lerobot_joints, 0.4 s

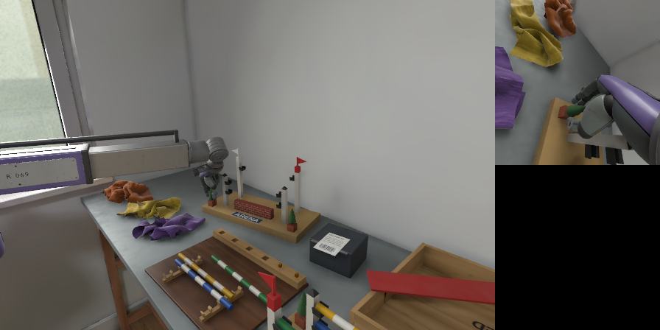R joints 29 87 249 37 -86 -104, 740 -262 72, 14 -7 -99, 35 94 -2, 29, tips 15 26 122, 23 70 123, 6 70 123, -8 30 74, -18 31 67. Torso joints 609. Base. Camera -5 -992 512, 77 57 -30, 58 -81 -4
{"j1.pos": 29.3, "j2.pos": 87.3, "j3.pos": 249.4, "j4.pos": 37.1, "j5.pos": -85.7, "j6.pos": -104.1, "grip.pos": 31, "thumb_x.pos": 14.7, "thumb_y.pos": 26.0, "thumb_z.pos": 122.0, "index_x.pos": 23.5, "index_y.pos": 69.6, "index_z.pos": 123.4, "middle_x.pos": 6.5, "middle_y.pos": 69.6, "middle_z.pos": 122.8, "ring_x.pos": -8.3, "ring_y.pos": 29.5, "ring_z.pos": 73.9, "little_x.pos": -18.3, "little_y.pos": 31.0, "little_z.pos": 66.6, "t1.pos": 608.8, "forward.pos": 0.0, "left.pos": 0.0, "turn_left.pos": 0.0}

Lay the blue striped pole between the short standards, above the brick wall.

{"j1.pos": 29.4, "j2.pos": 88.6, "j3.pos": 249.5, "j4.pos": 37.0, "j5.pos": -86.8, "j6.pos": -103.4, "grip.pos": 36, "thumb_x.pos": 14.7, "thumb_y.pos": 22.8, "thumb_z.pos": 122.0, "index_x.pos": 23.6, "index_y.pos": 72.3, "index_z.pos": 122.5, "middle_x.pos": 6.5, "middle_y.pos": 72.6, "middle_z.pos": 122.8, "ring_x.pos": -8.7, "ring_y.pos": 30.9, "ring_z.pos": 77.7, "little_x.pos": -17.8, "little_y.pos": 32.0, "little_z.pos": 70.0, "t1.pos": 608.8, "forward.pos": 0.0, "left.pos": 0.2, "turn_left.pos": 0.0}
